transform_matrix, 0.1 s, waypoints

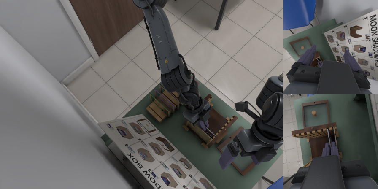R 404 212 106, 0 48 -87, 100 0 0, 8. L 476 362 351, 44 12 -89, 78 -55 31, 94. Base. Camera 668 272 1039, -18 -33 -93, -73 68 -10
right matrix: -0.003 1.000 -0.003 0.404 0.875 0.004 0.485 0.212 0.485 -0.001 -0.875 0.106; gripper: 0.008
left matrix: 0.453 0.776 0.439 0.476 0.826 -0.550 0.120 0.362 0.335 0.309 -0.890 0.351; gripper: 0.094
base: 0.000 0.000 0.000

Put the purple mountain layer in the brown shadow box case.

right matrix: -0.008 1.000 -0.001 0.404 0.875 0.007 0.485 0.212 0.485 0.003 -0.875 0.110; gripper: 0.009
left matrix: 0.456 0.781 0.427 0.477 0.830 -0.546 0.113 0.362 0.321 0.303 -0.897 0.350
